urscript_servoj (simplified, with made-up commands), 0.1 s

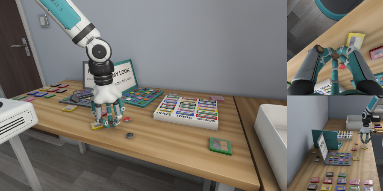R joints 54 11 134 0 35 -51, 280 -300 40, 0 0 -100, 100 -4 0, 24, tips 0 -19 146, 18 -6 146, 12 16 146, -13 17 146, -19 -7 146. Torso joints 531. Base. Camera -115 -586 333, 86 33 -38, 34 -94 -4
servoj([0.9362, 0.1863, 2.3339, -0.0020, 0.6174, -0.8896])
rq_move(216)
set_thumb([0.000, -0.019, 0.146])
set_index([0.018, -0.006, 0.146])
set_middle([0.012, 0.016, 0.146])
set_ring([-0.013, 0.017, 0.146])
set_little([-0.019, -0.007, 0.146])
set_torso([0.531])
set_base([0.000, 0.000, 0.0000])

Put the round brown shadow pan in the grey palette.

servoj([0.7907, 0.1277, 2.3720, -0.0006, 0.6402, -0.7465])
rq_move(240)
set_thumb([0.000, -0.015, 0.144])
set_index([0.012, -0.004, 0.143])
set_middle([0.008, 0.012, 0.143])
set_ring([-0.009, 0.012, 0.144])
set_little([-0.013, -0.005, 0.143])
set_base([0.000, 0.000, 0.0001])
